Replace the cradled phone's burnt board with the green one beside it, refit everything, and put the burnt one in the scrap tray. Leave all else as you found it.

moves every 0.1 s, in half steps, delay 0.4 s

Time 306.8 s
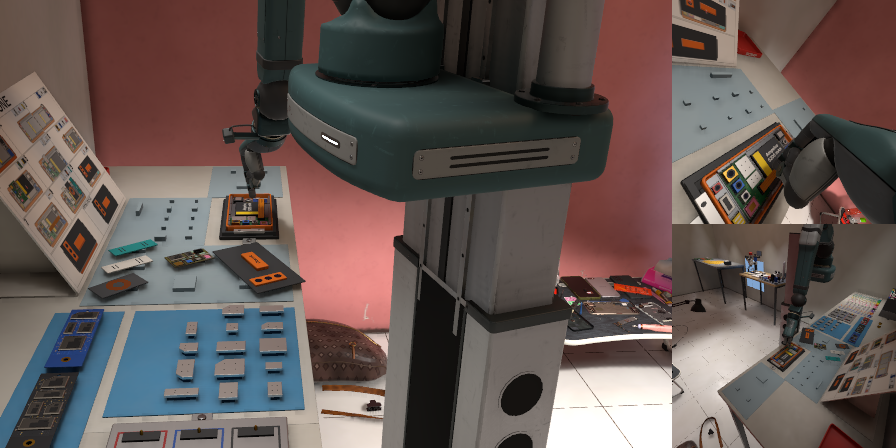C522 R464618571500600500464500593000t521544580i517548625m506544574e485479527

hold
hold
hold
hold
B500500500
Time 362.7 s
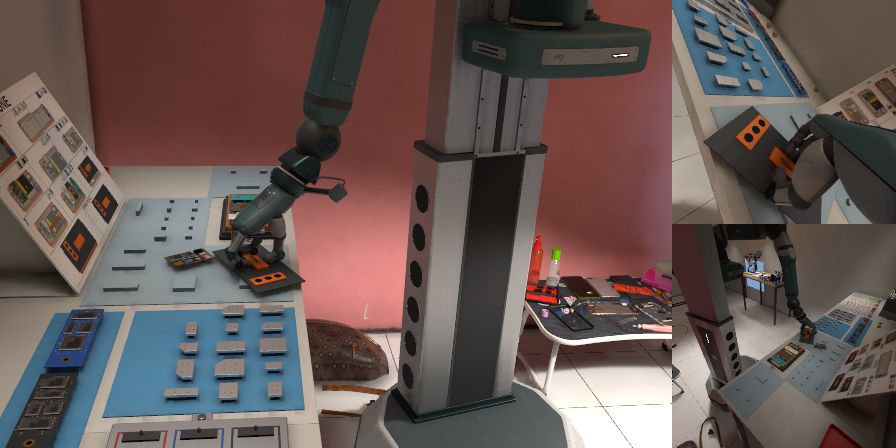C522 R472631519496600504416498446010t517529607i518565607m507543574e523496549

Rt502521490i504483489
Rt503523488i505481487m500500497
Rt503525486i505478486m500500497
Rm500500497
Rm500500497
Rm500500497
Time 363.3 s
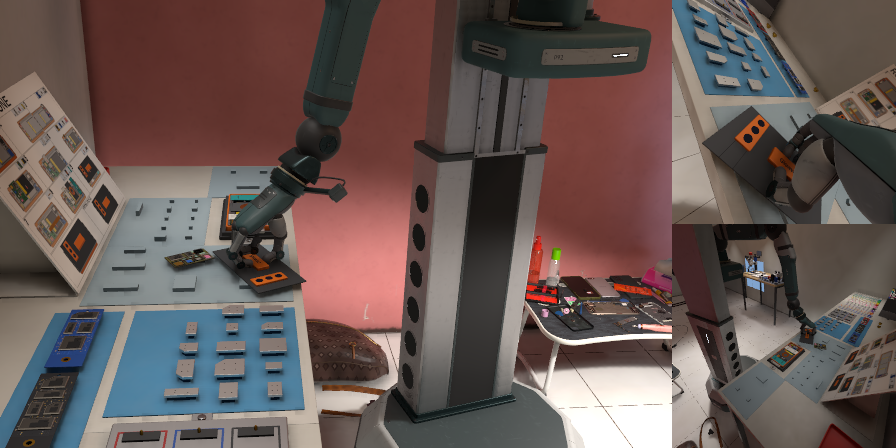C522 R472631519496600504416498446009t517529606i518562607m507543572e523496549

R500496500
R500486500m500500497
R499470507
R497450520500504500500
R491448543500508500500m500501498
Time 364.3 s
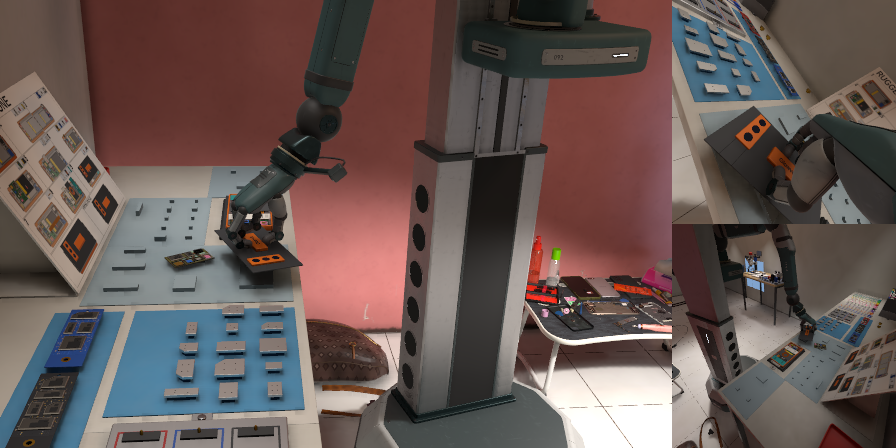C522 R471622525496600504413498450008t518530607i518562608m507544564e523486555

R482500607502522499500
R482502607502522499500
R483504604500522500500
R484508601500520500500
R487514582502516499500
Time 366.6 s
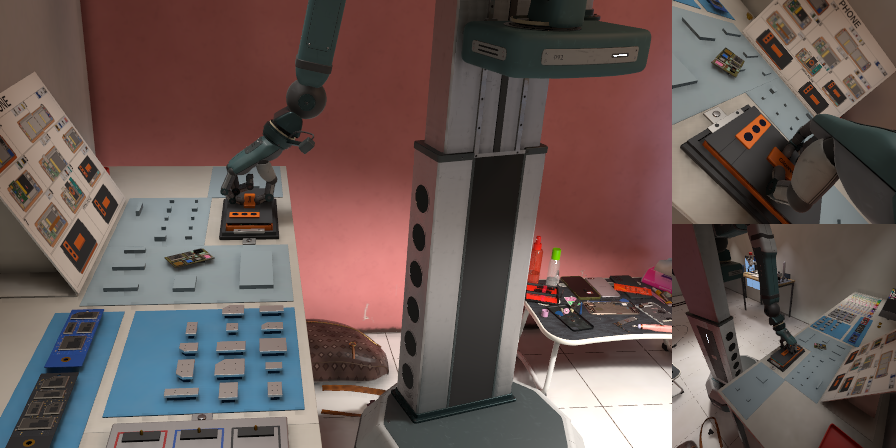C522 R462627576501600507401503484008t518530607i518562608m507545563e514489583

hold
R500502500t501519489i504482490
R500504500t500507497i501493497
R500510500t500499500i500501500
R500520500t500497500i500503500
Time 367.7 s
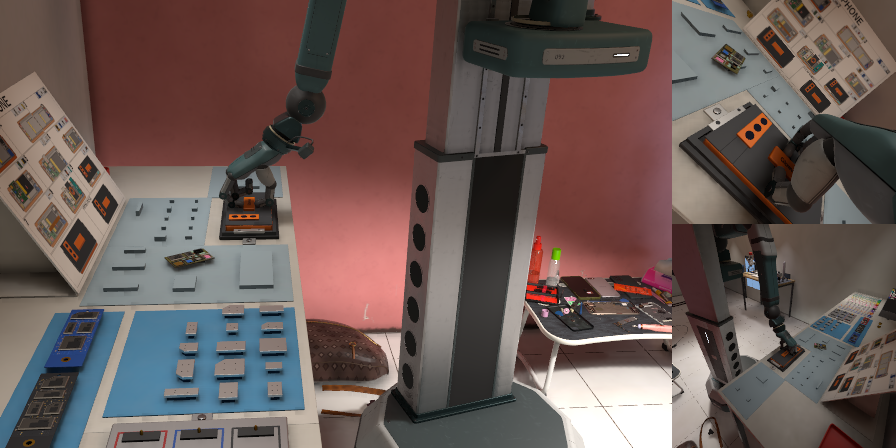C522 R462629576501600506401502484011t518528605i518562605m507544563e514491583

R504522503t498493504i497514507m500500502
R504514503t499495503i498506505m500500502
R504504503t500499502i499500503m500500499
R504498503t501505500i500496501m500500497
R501496502t501509498i501492498
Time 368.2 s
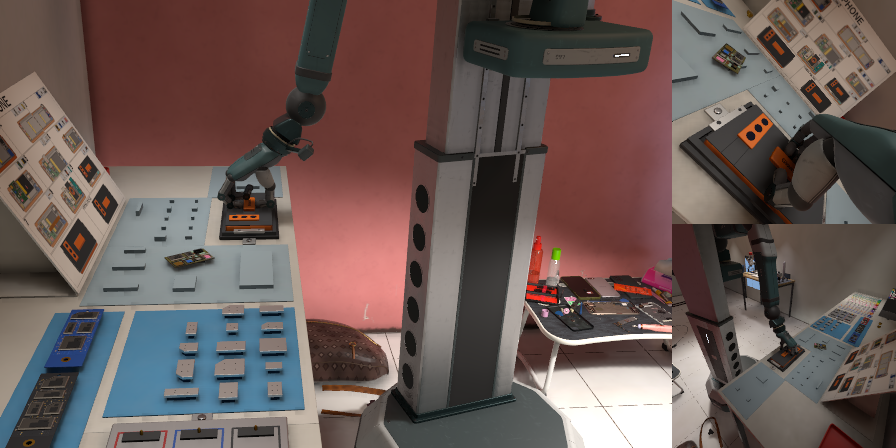C522 R462629576501600506401502484014t517526604i518566604m507543573e514492583

Rt500499501i499504502m500500502
Rm500500502
Rt500495501i499508502m500500503
Rt500493500i499508500
Rt498490501i498513500
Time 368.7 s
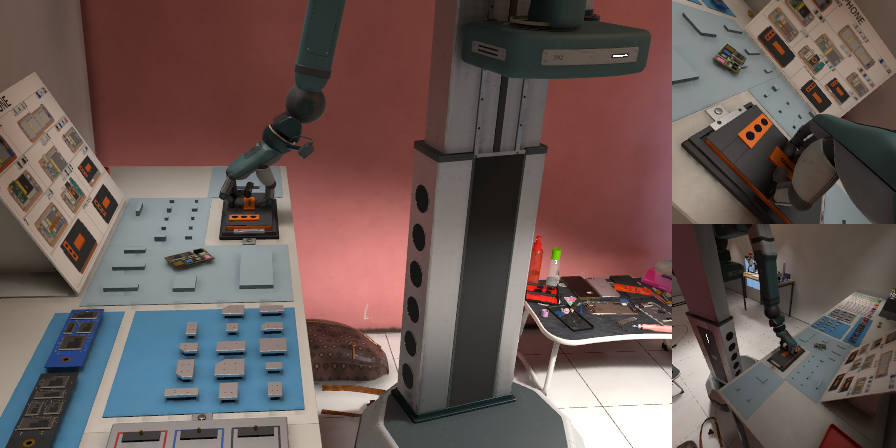C522 R462628576502600507401503484010t517529605i518564606m507543571e514490583

Ri498512500
Rt500496500i499510500
R500500500
R500492500
R505482497i500500501
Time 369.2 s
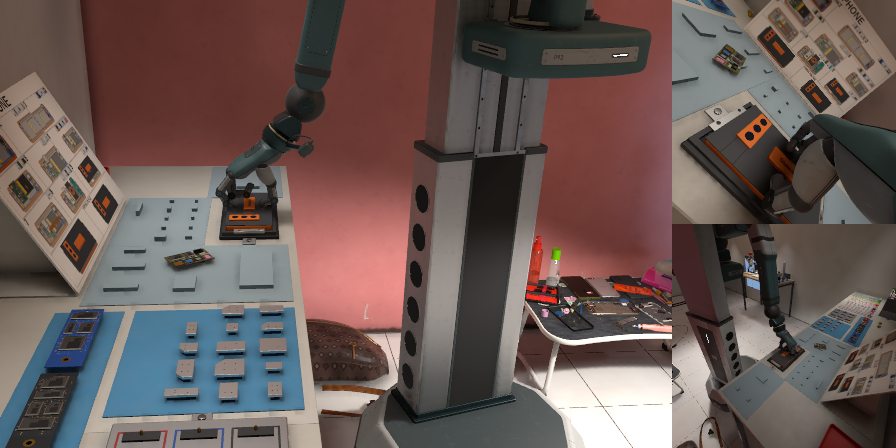C522 R462628576502600507401503484029t515517607i516579607m507543574e514490583

R521472489500498500500i500496500
R544470477498496501500i500494500
R568474462497494499500
R586482452496494500500
R595488448494492501500i500499500
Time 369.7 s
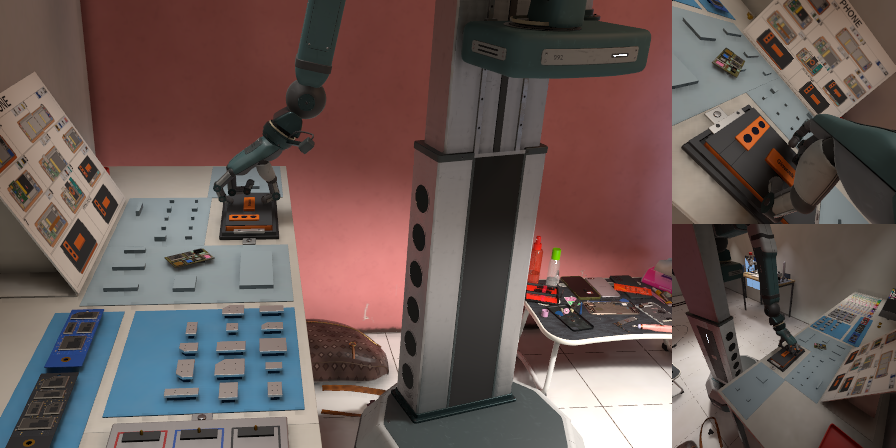C522 R464625575502600507401503483032t517516607i515583607m507543574e515486583

R596490447494490501500
R590488448496490500500
R581490453496490500500
R564494462497492499500
R542496473497494499500
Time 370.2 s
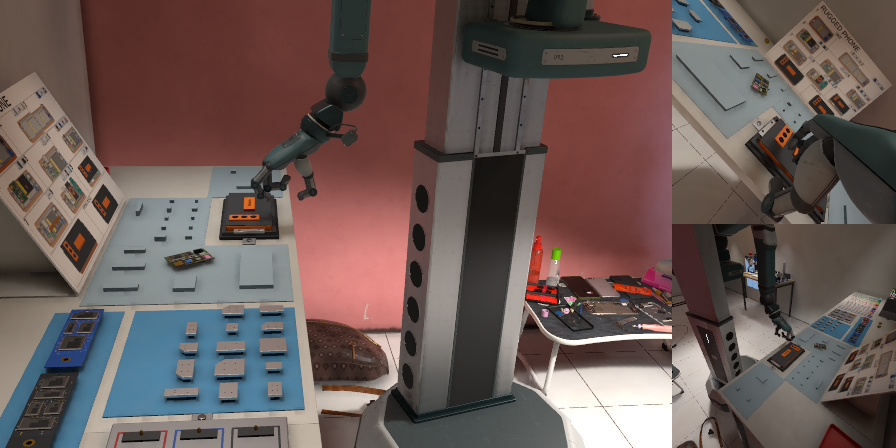C522 R485620564500600503403501477030t516516607i516578607m507543574e519479574

R521496484
hold
R501500497
hold
hold
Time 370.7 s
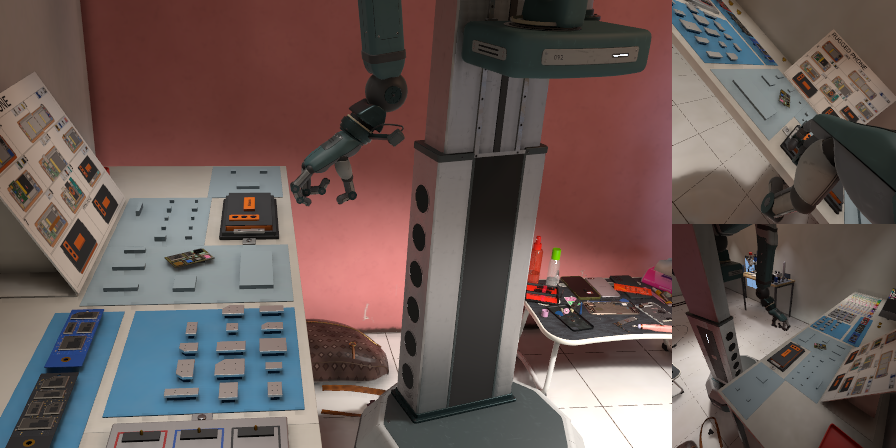C522 R500618556500600500404500471030t516516607i516578607m507543574e522477567

hold
B501500498
B504500492
B509500484
B514500475
R500500500 B519499466
B524499458
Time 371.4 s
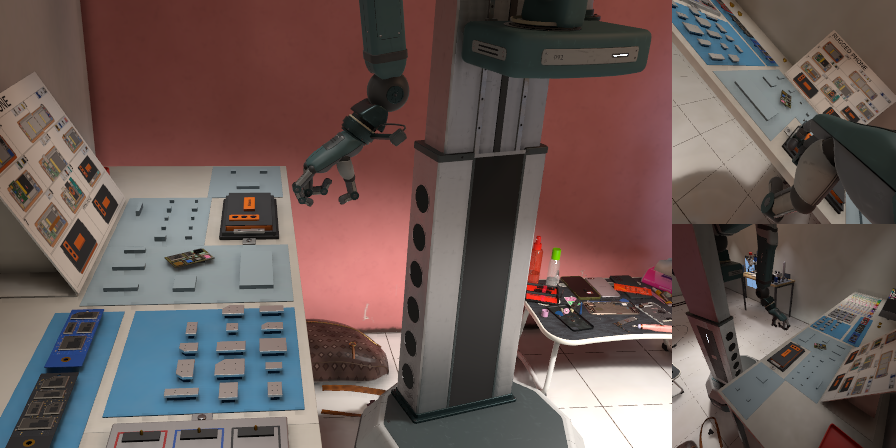C522 R500618556500600500404500471030t516516607i516578607m507543574e522477566

B528499452
B531499446
B535498437
B538498431
R500500500 B541497427
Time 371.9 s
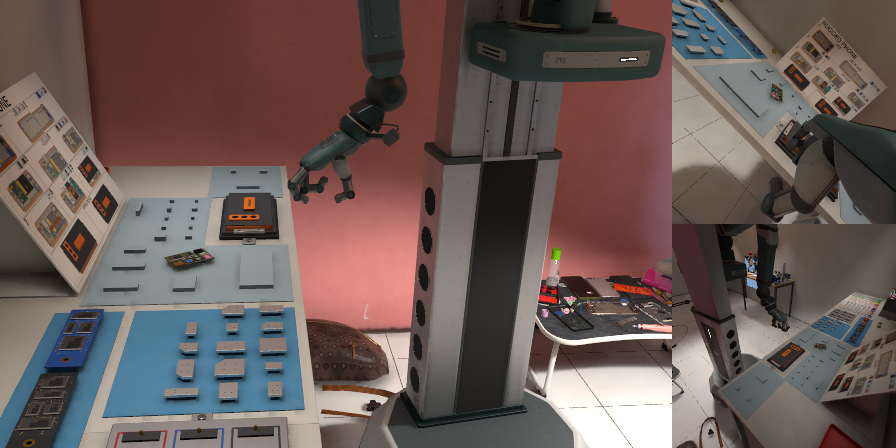C522 R497618558500600500401500484030t516516607i516578607m507543574e521477566

B543497423
B546497420
B547496419
B548496415
B547496415
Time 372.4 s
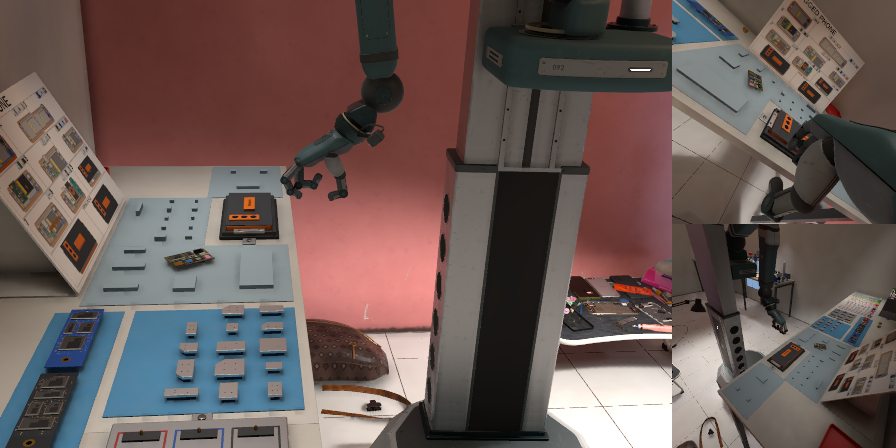C522 R494618564500600500400500510030t516516607i516578607m507543574e519477565

B547496417
B547496418
B546496420
B544496423
B542497427
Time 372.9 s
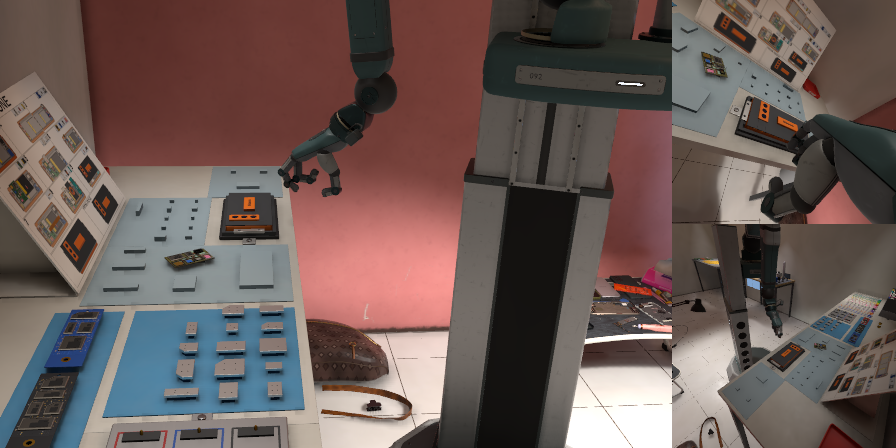C522 R492618571500600500408500540030t516516607i516578607m507543574e516477564

B539497432
B536497436
B533497443
B529498451
B524498459
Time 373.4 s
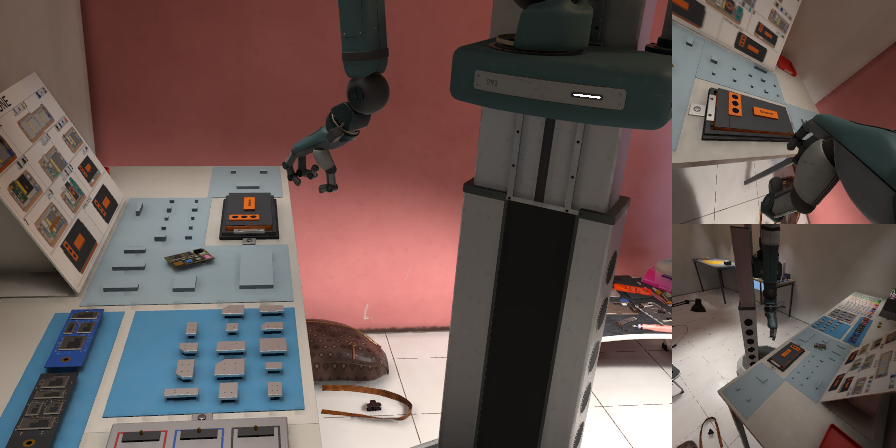C522 R492618577500600500423500564030t516516607i516578607m507543574e513477565

R500500500 B520498465
B516499472
B511499481
B506499489
R500500500 B504499496
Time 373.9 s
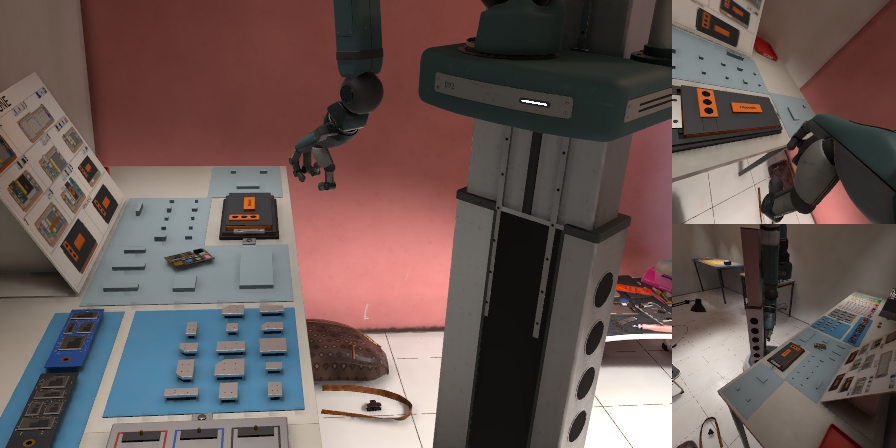C522 R493618582500600500436500577030t516516607i516578607m507543574e511477565

B511499501
B524499506
B538500515
B549500523
R499500498 B557501526
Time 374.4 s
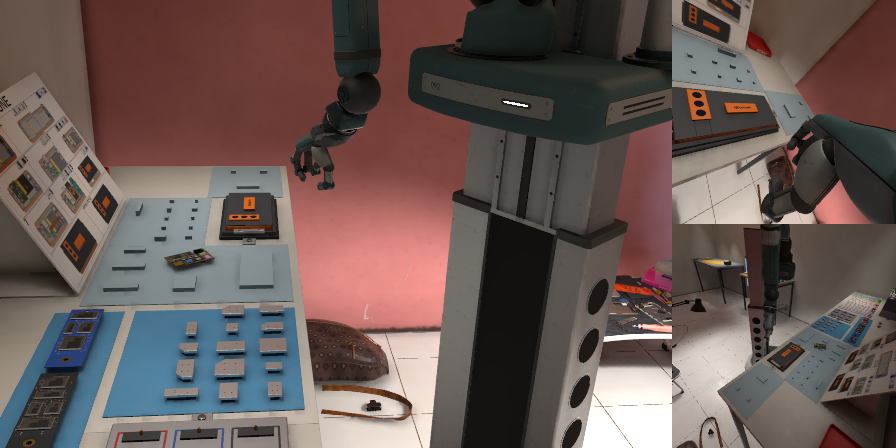C522 R492618581500600500439500579030t516516607i516578607m507543574e509477564

B562502527
B564502529
B563502526
B558502524
B551502521
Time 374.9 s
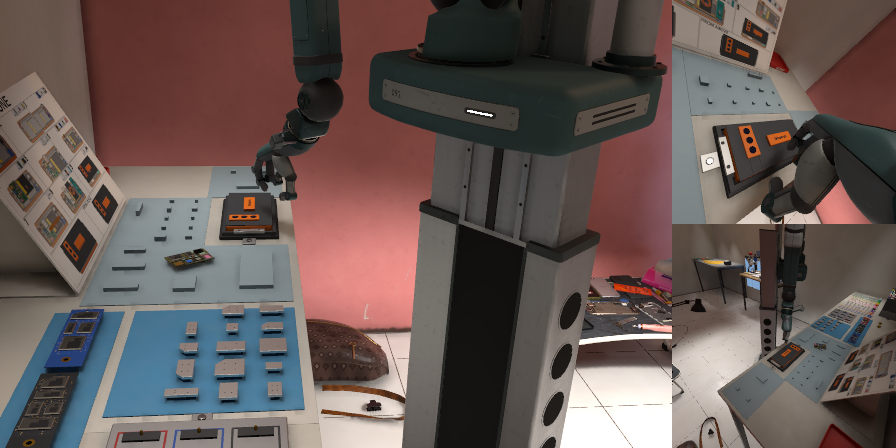C522 R469618559500600500435500576030t516516607i516578607m507543574e488477543

B540502516
B527502511
B514501505
hold
hold
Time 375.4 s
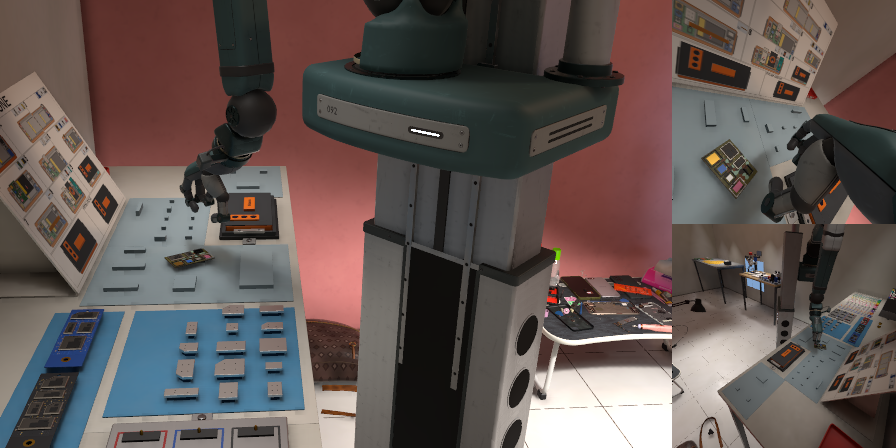C522 R445618532500600500429500571030t516516607i516578607m507543574e465477518

hold
hold
hold
hold
hold
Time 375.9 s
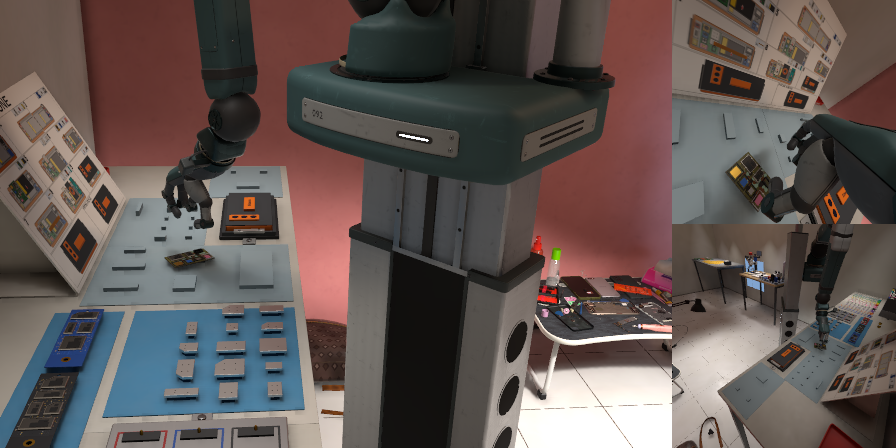C522 R442618529500600500428500570030t516516607i516578607m507543574e462477514

hold
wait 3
R501504497499504503500
R502510495497508504500
R503516494495512507500
R505522493492518511500
